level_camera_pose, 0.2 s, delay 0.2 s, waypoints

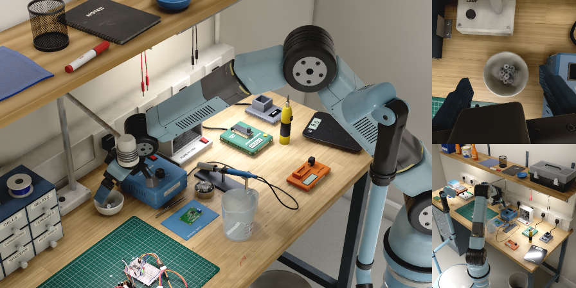R -263 1186 1389, -42 88 20, 43 0 90, 94. Camera 1278, 1 60 80, 100 -1 0
R434797597458588520543500590094

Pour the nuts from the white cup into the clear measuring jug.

R431809598458588521543500590094
